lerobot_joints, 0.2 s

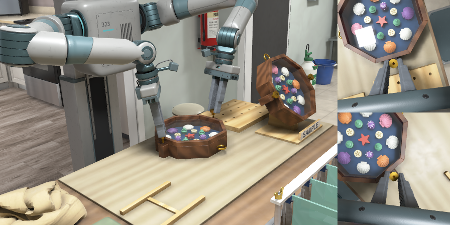R joints 96 47 -103 120 -97 71 -147, 553 -193 97, 13 12 -98, 67 -75 0, 22. L joints 107 31 -120 110 -74 51 151, 553 77 95, -4 -27 -96, -99 14 0, 20. Torso joints 653. Base. Camera 1359 -962 566, -66 66 -34, 72 69 -5
{"right_j1.pos": 95.6, "right_j2.pos": 46.9, "right_j3.pos": -103.1, "right_j4.pos": 120.2, "right_j5.pos": -97.2, "right_j6.pos": 71.5, "right_j7.pos": -147.3, "right_grip.pos": 17, "left_j1.pos": 106.8, "left_j2.pos": 30.8, "left_j3.pos": -120.2, "left_j4.pos": 109.8, "left_j5.pos": -74.4, "left_j6.pos": 50.9, "left_j7.pos": 151.1, "left_grip.pos": 16, "t1.pos": 653.2, "forward.pos": 0.0, "left.pos": 0.0, "turn_left.pos": 0.0}

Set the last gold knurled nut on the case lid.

{"right_j1.pos": 95.4, "right_j2.pos": 46.9, "right_j3.pos": -103.2, "right_j4.pos": 120.3, "right_j5.pos": -97.4, "right_j6.pos": 71.4, "right_j7.pos": -147.3, "right_grip.pos": 7, "left_j1.pos": 106.7, "left_j2.pos": 30.7, "left_j3.pos": -120.3, "left_j4.pos": 109.8, "left_j5.pos": -74.6, "left_j6.pos": 50.7, "left_j7.pos": 151.2, "left_grip.pos": 8, "t1.pos": 653.2, "forward.pos": 0.0, "left.pos": 0.0, "turn_left.pos": 0.0}
